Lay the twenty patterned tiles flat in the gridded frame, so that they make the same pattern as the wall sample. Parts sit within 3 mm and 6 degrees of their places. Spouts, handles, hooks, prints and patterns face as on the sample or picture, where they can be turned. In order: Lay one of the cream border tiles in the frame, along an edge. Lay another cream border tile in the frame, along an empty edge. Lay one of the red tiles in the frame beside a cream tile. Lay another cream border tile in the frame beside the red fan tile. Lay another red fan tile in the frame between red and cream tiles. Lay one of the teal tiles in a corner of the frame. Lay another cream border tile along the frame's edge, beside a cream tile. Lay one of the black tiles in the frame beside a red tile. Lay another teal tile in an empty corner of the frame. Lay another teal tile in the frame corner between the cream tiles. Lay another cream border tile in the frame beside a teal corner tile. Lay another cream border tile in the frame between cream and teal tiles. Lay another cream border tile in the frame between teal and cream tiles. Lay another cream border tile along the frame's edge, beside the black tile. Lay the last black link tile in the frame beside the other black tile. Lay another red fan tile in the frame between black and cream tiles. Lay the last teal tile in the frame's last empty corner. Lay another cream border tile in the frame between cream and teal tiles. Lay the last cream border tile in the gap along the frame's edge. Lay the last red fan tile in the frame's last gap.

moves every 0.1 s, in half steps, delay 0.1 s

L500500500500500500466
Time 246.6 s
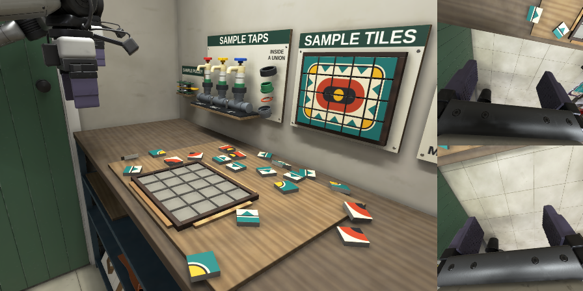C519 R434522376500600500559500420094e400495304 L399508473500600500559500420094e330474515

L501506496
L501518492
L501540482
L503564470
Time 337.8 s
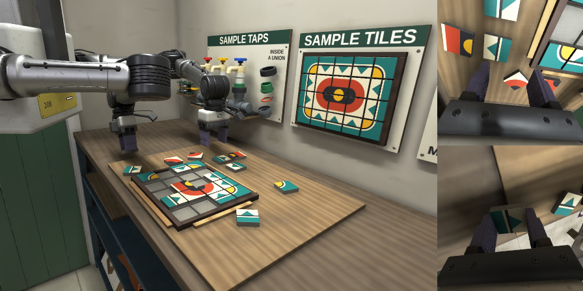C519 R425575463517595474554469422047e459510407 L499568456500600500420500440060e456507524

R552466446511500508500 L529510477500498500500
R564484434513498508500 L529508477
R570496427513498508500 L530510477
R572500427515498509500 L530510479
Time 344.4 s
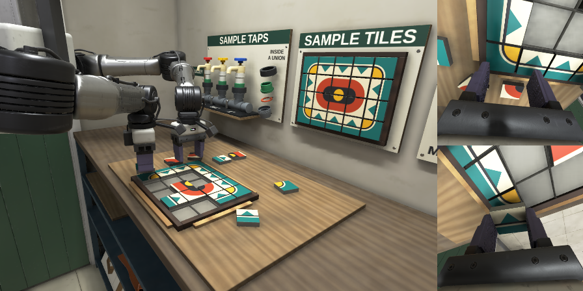C519 R454572412499600501540501408047e435512334 L475574444500600499419500442060e456508521

R567508420498468500500 L442506551502502500500
R554512434498474500500 L452508542
R541516452498480498500e483500483 L464510530
R523516474500488498500e493500493 L480510519
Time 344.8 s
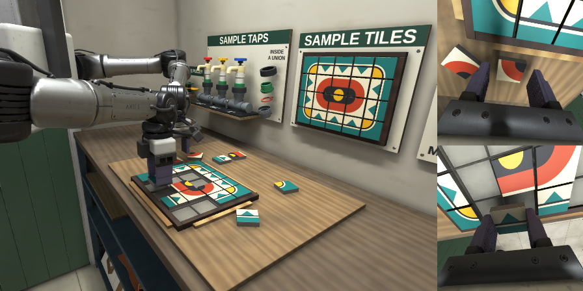C519 R466574398500600500557500418047e428512327 L465576453501600500418501443060e455507531

R510512490500494500500 L491508506
R502508498 L498504502
hold
hold
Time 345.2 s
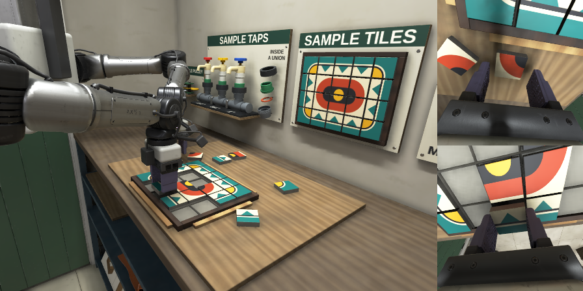C519 R467576397500600500559500419047e428512327 L463577454500600500418500443060e455507532

hold
R500502500
R500506500500500498500
R500512500
R500512500
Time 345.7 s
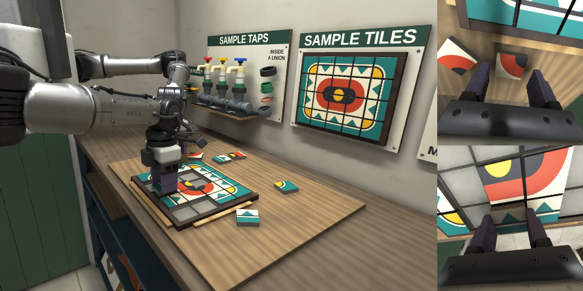C519 R467577397500600500559500419047e428513327 L463577454500600500418500443060e455507532

R500510500
R500506500500500500510
R500504500500500500507
R498504500
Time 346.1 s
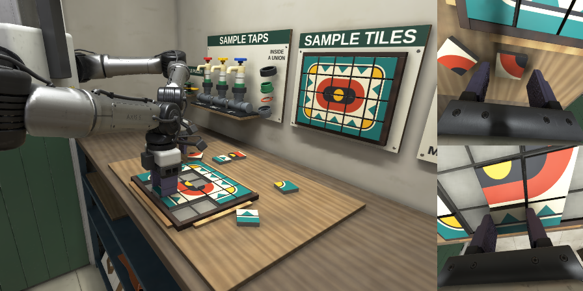C519 R467579397500600500559500419047e428514327 L463577454500600500418500443060e455507532

hold
hold
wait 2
R500498500
R502494500
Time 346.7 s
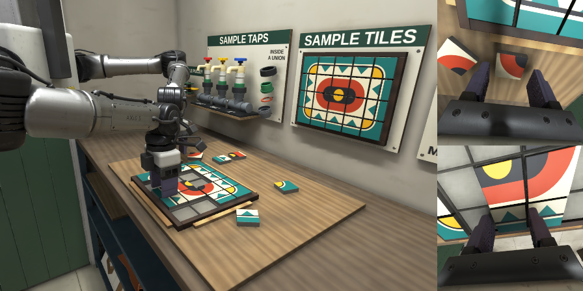C519 R467579397500600500559500419054e428514327 L463577454500600500418500443060e455507532

R502484502
R505478507500500500506
R516474523
R529476542500502500500
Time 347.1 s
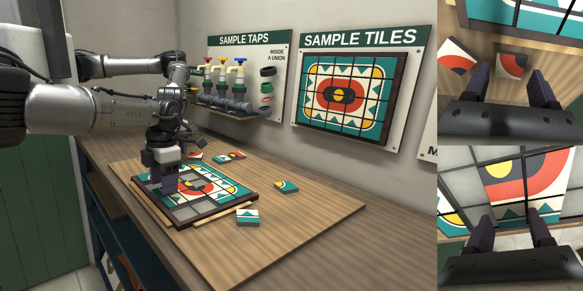C519 R468576398500600500559500419054e430512329 L463577454500600500418500443060e455507532

R544482563500504500500
R554492575500506500500e561494570
R558498583e565494583
R560498586500504500500
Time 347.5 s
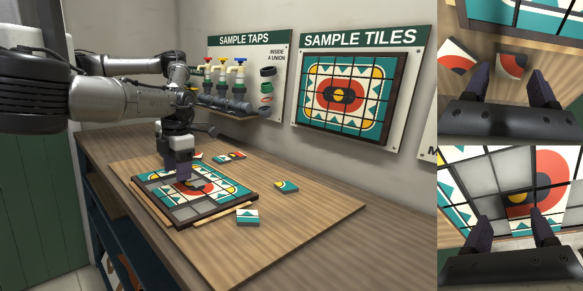C519 R477573411500600500556500417060e442511342 L464577454500600500418500443060e455507532

R560500586500506500500
R560500584500506500500
R560500584500504498500
R558500583500504498500
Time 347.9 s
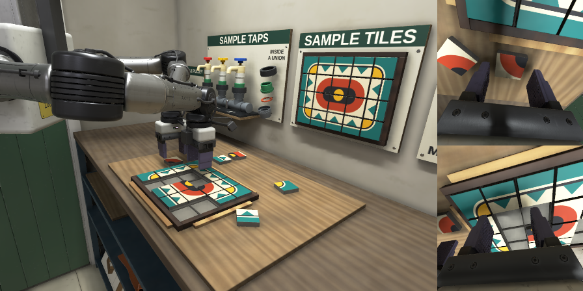C519 R490573430500600500553500415060e453513362 L463577454500600500418500443060e455507532

R558500583500506500500e533504599
R558500583500506500500e527500600
R560500584500504498500
R560500584500504498500
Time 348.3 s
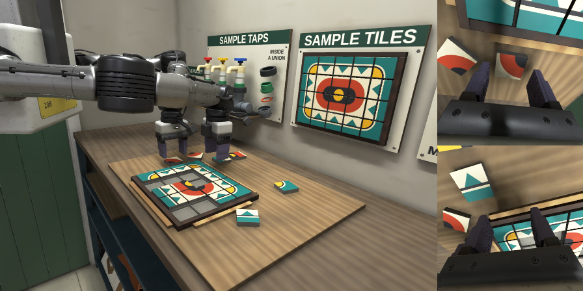C519 R502573448499600500550500413060e458514383 L464577454500600500418500443060e455508532

R558504583500504498500
R557510579500504498500
R547516565500504498500
R534520547500504500500
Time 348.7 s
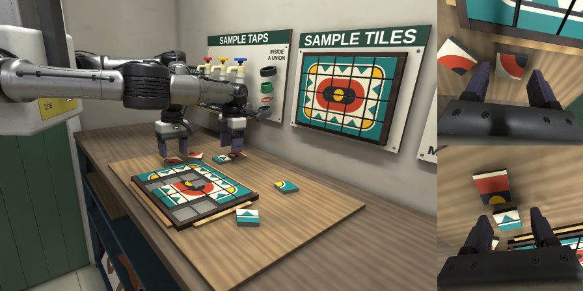C519 R515574465500600500548500412060e459518408 L464577454500600500418500443060e455508532

R520520524
R509516508
R502510498
R500504498
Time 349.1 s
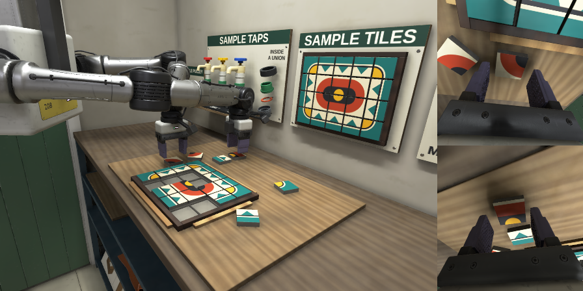C519 R518578470499600500546500411060e457521416 L463577454500600500418500443060e455508532

hold
hold
R500508500
R500516500
R500518500
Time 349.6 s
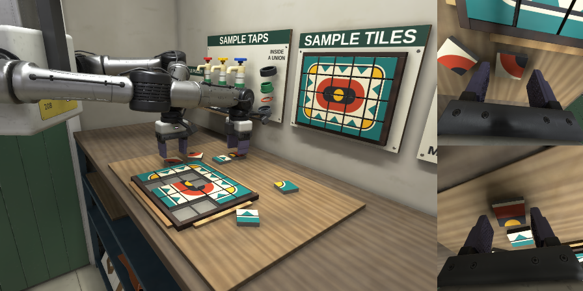C519 R518579470500600500546500411060e457522416 L464577454500600500418500443060e455508532

R500516500
R502512500
R502508500500500498479
hold
